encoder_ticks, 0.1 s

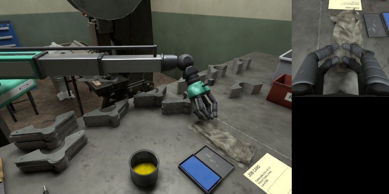R joints -9 226 226 -40 -69 153, 1080 20 808, 45 -53 -72, -73 -68 5, 6, tips 18 -11 147, 18 11 146, -18 11 146, -18 -10 146. Torso joints 655. Camera 899 -538 1220, -12 85 -52, 99 14 -1
1942,226,226,1598,1261,3785,6,18,-11,147,18,11,146,-18,11,146,-18,-10,146,655

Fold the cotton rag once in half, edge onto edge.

1942,227,227,1598,1259,3785,5,18,-11,147,18,11,147,-18,11,147,-18,-11,147,655
